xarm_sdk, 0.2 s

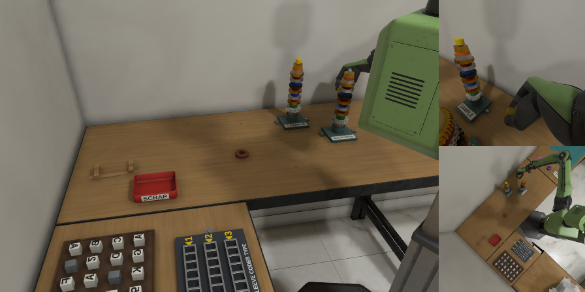R 461 -464 136, 13 46 -88, 96 -27 0, 7, tips 15 32 124, 15 63 125, 6 45 64, -10 42 57. Base. Camera -159 684 704, 63 -53 -56, -66 -75 -2
arm.set_servo_cartesian([460.8, -464.3, 136.4, -179.9, -28.6, 74.4])
arm.set_gripper_position(60)
arm.move_thumb(15.4, 32.2, 124.1)
arm.move_index(15.1, 63.4, 125.2)
arm.move_middle(6.3, 44.7, 63.6)
arm.move_ring(-9.9, 42.3, 56.7)
base.move(0.0, 0.0, 0.0)

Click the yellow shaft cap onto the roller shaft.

arm.set_servo_cartesian([458.7, -464.1, 161.1, -180.0, -28.2, 74.1])
arm.set_gripper_position(0)
arm.move_thumb(15.7, 39.5, 122.2)
arm.move_index(16.0, 56.2, 123.3)
arm.move_middle(6.3, 44.7, 63.5)
arm.move_ring(-9.8, 41.5, 57.2)
base.move(-0.3, 0.0, 0.0)
